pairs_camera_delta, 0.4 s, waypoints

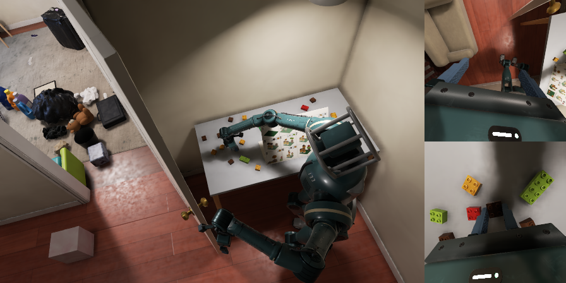R 156 40 1865, 39 44 81, 32 77 -56, 30. L 65 380 1112, 15 55 82, 21 -83 52, 110. Base. Camera 1625, -14 -55 -82

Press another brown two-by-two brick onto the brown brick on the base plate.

R: position x=+93 y=-128 z=+14 rotation rx=-0.2 ry=-0.3 rz=-0.3 grip=-30 | L: position x=+0 y=+0 z=+0 | base forward=+0 left=+0 turn_left=+0.0
